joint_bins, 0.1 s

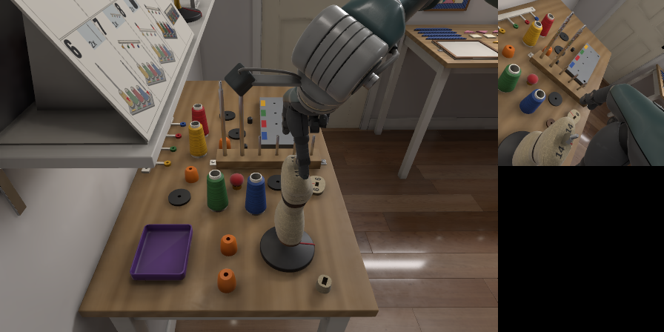R joints 117 55 -120 117 -105 106 -48, 469 -293 280, -5 -3 -100, 23 -97 2, 96, tips 15 -12 123, 24 105 124, 7 106 125, -10 40 66, -21 39 59. Torso joints 736. Base. Camera 475 139 591, 13 -76 -63, -99 -16 -1

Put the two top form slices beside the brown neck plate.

123 128 126 128 124 125 130 255 128 128 128 128 128 128 128 128 128 128 128 128 128 128 128 128 128 128 128
